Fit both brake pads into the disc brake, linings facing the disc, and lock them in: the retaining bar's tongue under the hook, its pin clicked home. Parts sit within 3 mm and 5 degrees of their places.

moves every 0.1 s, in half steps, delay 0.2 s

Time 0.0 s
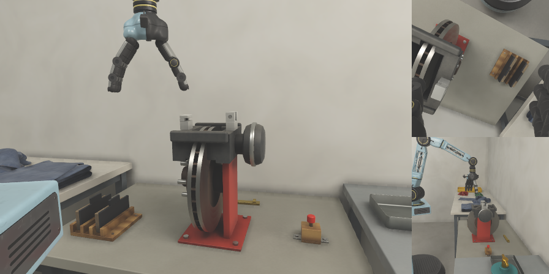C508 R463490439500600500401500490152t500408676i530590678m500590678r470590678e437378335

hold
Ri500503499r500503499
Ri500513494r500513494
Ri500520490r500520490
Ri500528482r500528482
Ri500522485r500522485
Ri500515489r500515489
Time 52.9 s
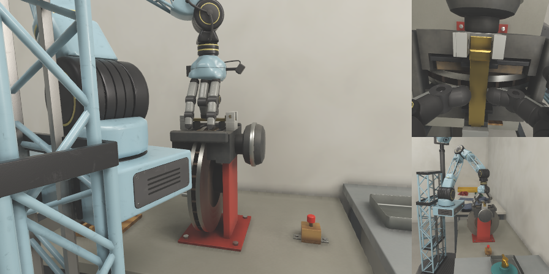C508 R503516452499600502471502404019t500476658i530595676m500518661r470595676e400398430

R500462500t500494501i500514491m500508500r500514491
R500448500i500507494r500510493
R501448498t500499500i500507494m500502500r500510493
R502462501
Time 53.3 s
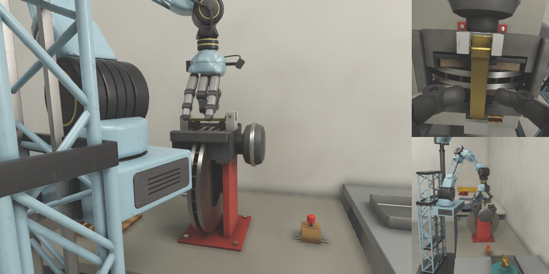C508 R502511452499600502471502404039t500467658i530613667m500529660r470615664e398399429

R500482500i500506495r500505496e498498495
Re503496497
Ri500506495r500501499
hold
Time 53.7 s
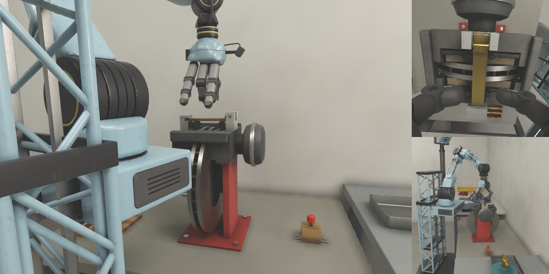C508 R503505452499600502471502404041t500467657i530614666m500530660r470624658e396399427

R510492498499498502500i500505496
R523480497499492502500i500505496
R548474494500484504500i500505496
R572478489501478507500i500505496e604444479
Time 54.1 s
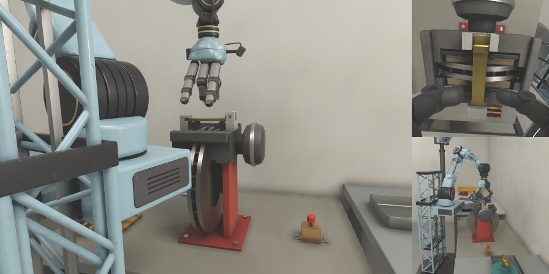C508 R503504452499600502471501404041t500467657i530616665m500531660r470624657e397399427

R583486487502474510500i500505496e624440474
R574494490501474509500i500505495e613452474
R558500492500476506500
R552504494500478506500i500504496
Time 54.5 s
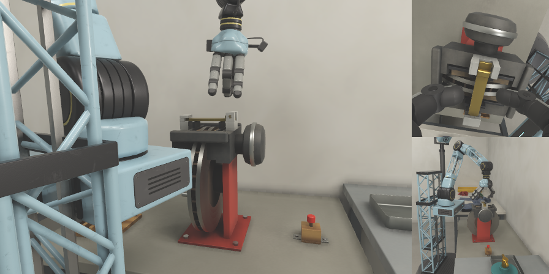C508 R516500450493600502485501401041t500467657i530621661m500531660r470624657e415389424

R553504492500480506500e594472468
R548504494500480506500e586476467
R540504493500482504500e563490490
R535506495500484504500e543504522
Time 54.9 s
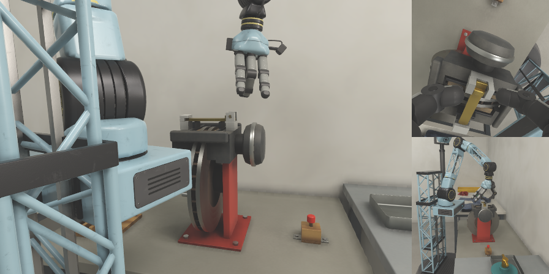C508 R529500448487599500504500400041t500467657i530621660m500531660r470624657e435382418

R534508497500484504500i500505496e531514545
R536510496498482506500e529520555
R537508494498482506500e528524557
R536508496500484506500i500501499e528526557
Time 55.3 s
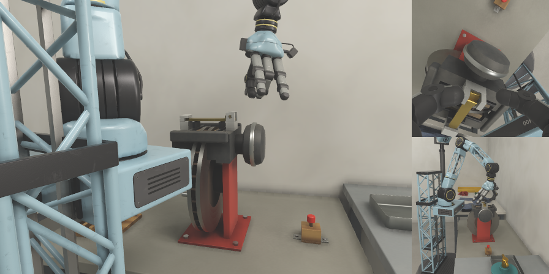C508 R536502447483599498516501401041t500467657i530623659m500531660r470624657e446382421

R542512494500480506500e533534570
R551518491497472507500e543548588
R558522492494468508500e551558595
R560524491496468509500e559554577
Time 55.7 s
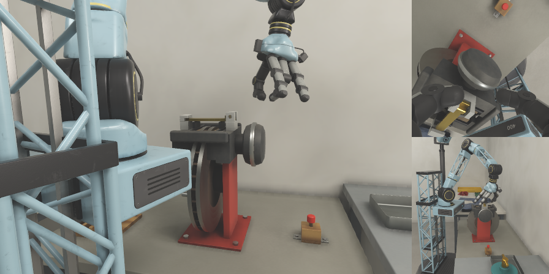C508 R543503446480598495528501404041t500467657i530625656m500531660r470624657e453388434

R563530490493464510500e571548558
R568538487493460512500e578546546
R574546490491456511500
R578562485489450511500
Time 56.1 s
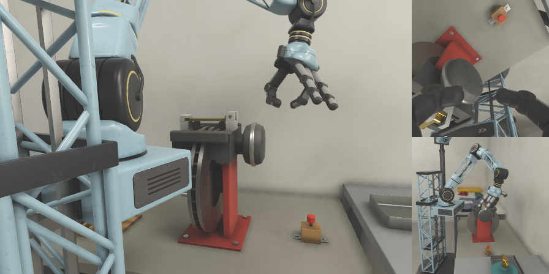C508 R557509444475595484554500416041t500467657i530625656m500531660r470624657e465399450

R579580483487444510500
R570600484485444509500
R556610485486448507500e554576553
R535616484487454505500e534574553
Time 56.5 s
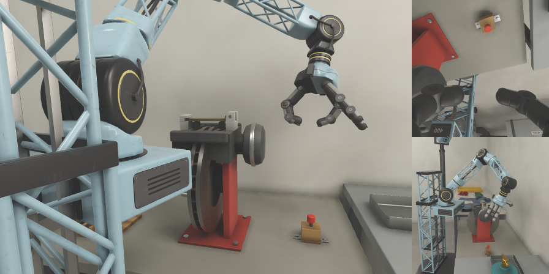C508 R571521441475592470577501436041t500467657i530625656m500531660r470624657e483411460

R516622487488460502500
R497624488492474499500
R481622488496488498500
R473612491
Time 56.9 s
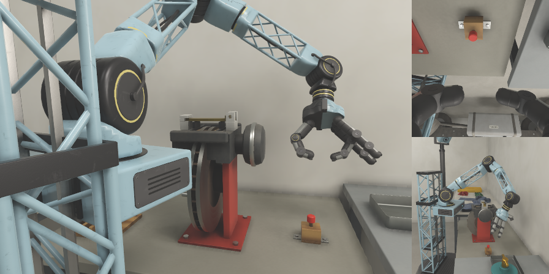C508 R580548437483587453595501468041t500467657i530625656m500531660r470624657e492426470

R468598493
R471574497e498532521
R476552494
R486526498
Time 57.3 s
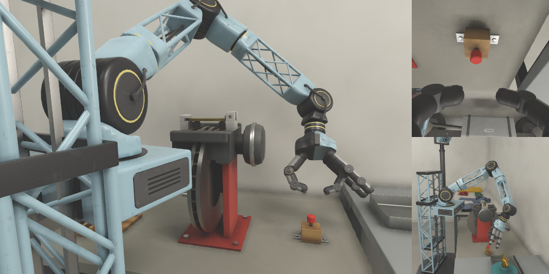C508 R575568436484586451595501470041t500467657i530625656m500531660r470624657e496437476

R494510500
hold
hold
R502514501t500502500m500499500
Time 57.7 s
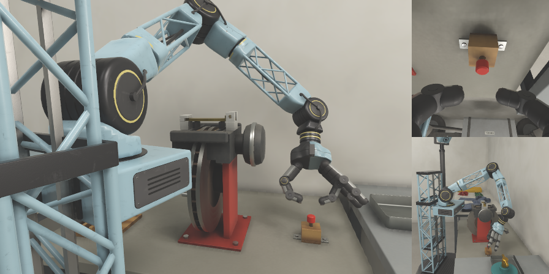C508 R572575435485586452595500470041t500467658i530625656m500531660r470624657e495441478

R504528500501500498500i500499501m500497499
R504536500t500507498i500496504m500490496r500496504
R504530502t500503500i500499500m500497500r500500499
R502528501t500504501m500496501r500501499
R500524500i500502498m500498502
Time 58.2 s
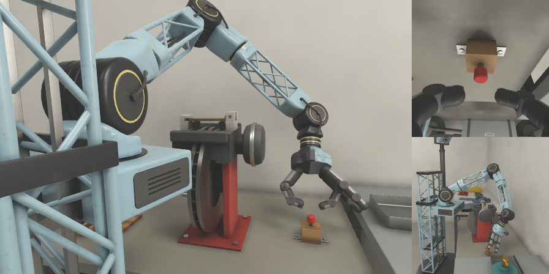C508 R573580435485586452595500470035t500469657i530624657m500528659r470624658e497443479

R500514500t500503501m500496501
R500504500t500504500m500495500
Rt500505499m500495500
Rm500495500
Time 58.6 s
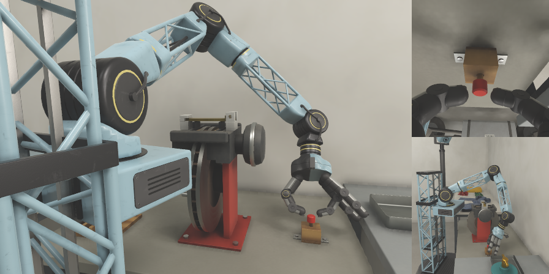C508 R573584435485586452595500470028t500472658i530620661m500524660r470625657e499447480

Rt500504500m500495500
Rt500503500m500495500
Rt500504500m500495500
Rt500504500m500495500
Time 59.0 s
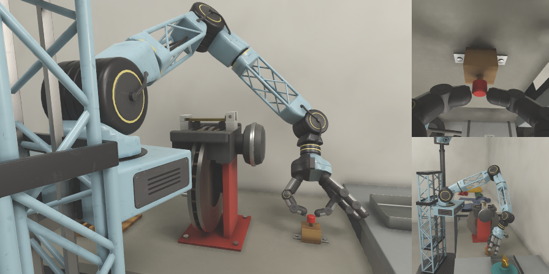C508 R573585435486587452595499470018t500476658i530622660m500518660r470625656e499447480

Rt500504497i500502498m500493496r500498502
Rt500510493i500499501m500483489r500493506
Rt500511493i500498501m500482489r500493506
Rt500505502i500499500m500489498r500496504
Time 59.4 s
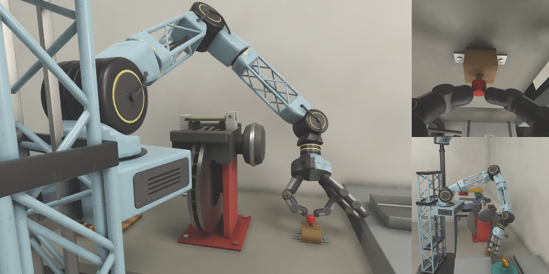C508 R573584435486587452595499470014t500478659i530622660m500515661r470625657e499446480

Rt500483517i500502498m500515517r500501499
Rt500448522i500505496m500553522r500504496
Rt500434515i500505496m500570516r500505495
Rt500447504m500555503
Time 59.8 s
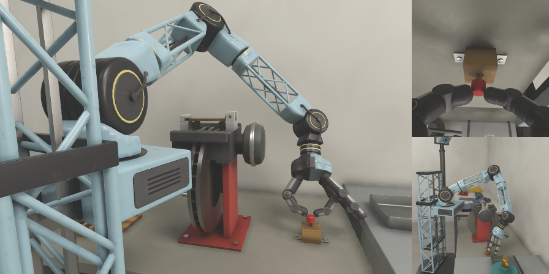C508 R573584435486587452595499470013t500478660i530619661m500515662r470619662e499446480

hold
Rt500487496m500515496
Rt500492497
Rt500495498m500504498
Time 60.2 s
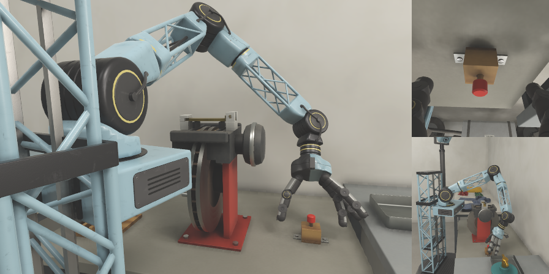C508 R573585435486587452595499470144t500415679i530624657m500582680r470624657e499447480

R500500500502500501500t500500499m500497500
Rt500503499m500496500
Rm500496500
Rt500504499m500496499
